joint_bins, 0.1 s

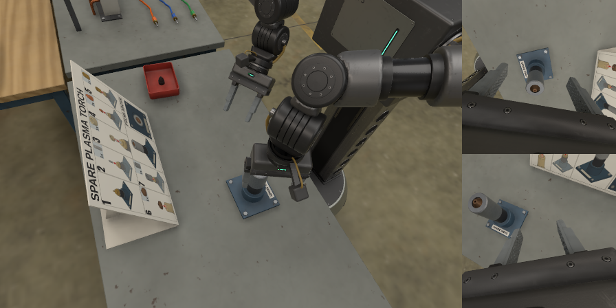R joints 105 13 -100 120 -69 -29 -13, 529 -8 1035, 55 30 -78, 48 -88 0, 58. L joints 124 19 -131 86 -63 34 -149, 591 229 1073, 0 0 -100, 84 -54 1, 100. Torso joints 739. Camera 849 409 1629, -33 -43 -84, -86 50 8

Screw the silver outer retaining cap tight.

128 128 128 128 128 128 128 135 128 128 126 123 126 131 126 238 128
